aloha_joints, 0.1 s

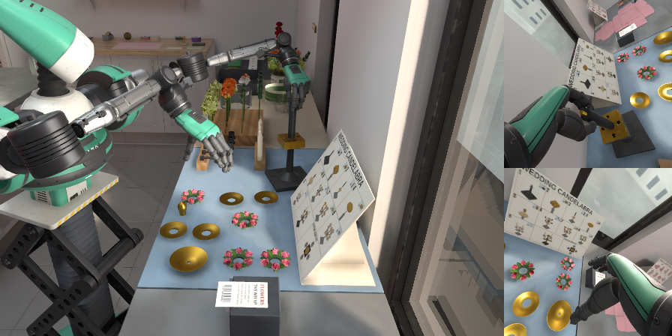R joints 114 20 -87 110 -107 93 -91, 428 49 293, 0 0 -100, 100 0 0, 96, tips 15 -12 123, 21 106 124, 4 106 125, -13 107 122, -28 104 102. L joints 112 64 -94 41 123 -89 -67, 526 531 296, 3 -3 -100, -67 74 -4, 19, tips 14 -31 124, 24 -65 125, 6 -64 125, -10 -43 56, -22 -42 51. Torso joints 295. Base. Camera 835 -762 743, -30 84 -46, 94 34 1
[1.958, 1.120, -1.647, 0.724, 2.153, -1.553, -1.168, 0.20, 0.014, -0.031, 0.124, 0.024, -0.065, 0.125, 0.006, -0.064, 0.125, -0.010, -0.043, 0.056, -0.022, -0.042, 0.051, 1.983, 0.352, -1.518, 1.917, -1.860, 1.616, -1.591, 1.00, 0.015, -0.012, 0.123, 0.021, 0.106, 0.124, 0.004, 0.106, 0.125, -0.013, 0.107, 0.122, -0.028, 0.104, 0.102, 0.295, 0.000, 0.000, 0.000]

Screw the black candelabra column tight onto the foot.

[1.976, 1.193, -1.650, 0.854, 2.111, -1.473, -1.032, 0.22, 0.014, -0.030, 0.124, 0.024, -0.066, 0.125, 0.006, -0.065, 0.125, -0.010, -0.043, 0.056, -0.021, -0.042, 0.051, 1.984, 0.352, -1.517, 1.920, -1.859, 1.618, -1.588, 1.00, 0.015, -0.012, 0.123, 0.021, 0.106, 0.124, 0.004, 0.106, 0.125, -0.013, 0.107, 0.122, -0.028, 0.104, 0.102, 0.295, 0.000, 0.000, 0.000]
